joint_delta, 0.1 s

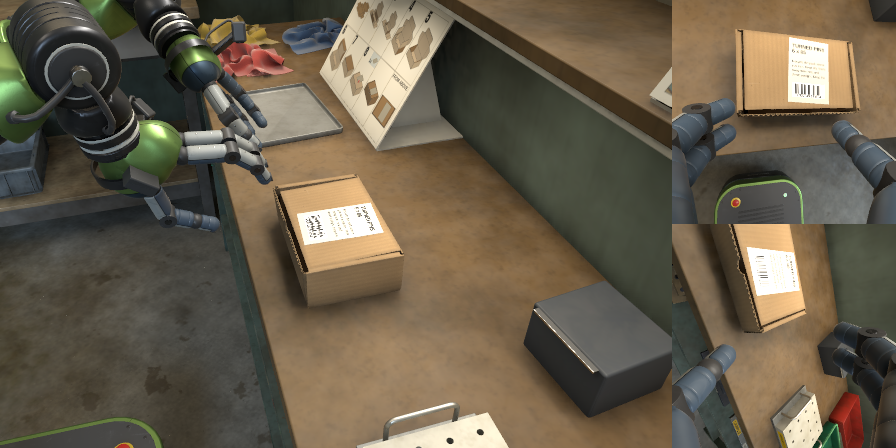R joints -15 -16 131 10 -103 16, 455 -109 194, 75 17 -64, 66 -13 74, 79, tips 0 -49 146, 12 47 147, -12 48 147. L joints -8 -10 119 51 -75 83, 501 60 185, 54 -23 -81, -12 -97 20, 79, tips 0 49 146, 12 -47 147, -12 -47 147. Torso joints 757. Base. Camera 436 -661 554, 20 78 -60, 97 -25 0

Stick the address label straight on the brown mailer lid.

R502500503499496499501t500499500i500501500m500501500 L515489527503479505501t500500500i500500500m500500501 B500500500
